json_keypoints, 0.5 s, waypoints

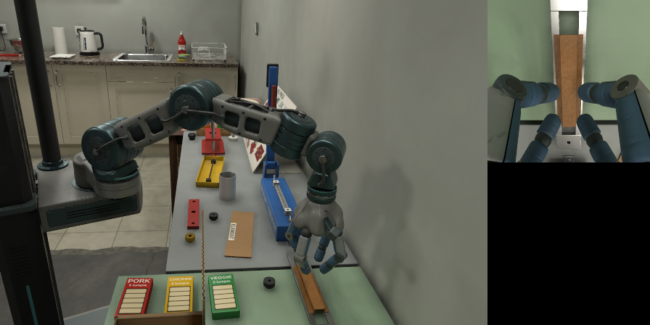R 429 -546 84, 0 0 -100, -40 91 0, 36, tips 0 -28 157, 28 0 157, 0 27 157, -27 0 158. Base. Camera -41 -1092 608, 43 82 -39, 89 -45 3
{"arm": {"points": [429.4, -546.5, 203.6, 440.9, -571.9, 83.5, 418.1, -520.5, 83.6], "thumb": [0.0, -27.8, 157.0], "index": [27.8, 0.0, 157.2], "middle": [0.0, 27.4, 157.4], "ring": [-27.2, 0.0, 157.5]}, "base": [0.0, 0.0, 0.000]}

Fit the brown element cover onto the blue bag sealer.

{"arm": {"points": [429.2, -546.8, 155.2, 440.5, -572.0, 35.1, 417.8, -520.8, 35.3], "thumb": [0.0, -27.9, 157.0], "index": [27.9, 0.0, 157.2], "middle": [0.0, 27.6, 157.3], "ring": [-27.3, 0.0, 157.5]}}
